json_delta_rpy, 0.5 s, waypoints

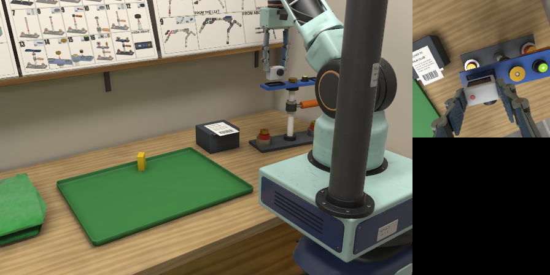R 582 -293 290, 0 0 -100, -20 -98 0, 51. Base. Camera -452 617 568, 79 -49 -36, -53 -85 -2

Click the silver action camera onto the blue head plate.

{"arm": {"position": {"x": 0.3, "y": -2.5, "z": -23.8}, "rotation": {"roll": -0.1, "pitch": -0.1, "yaw": -0.7}, "grip": 0.30}, "base": {"forward": 0.0, "left": -0.2, "turn_left": 0.0}}
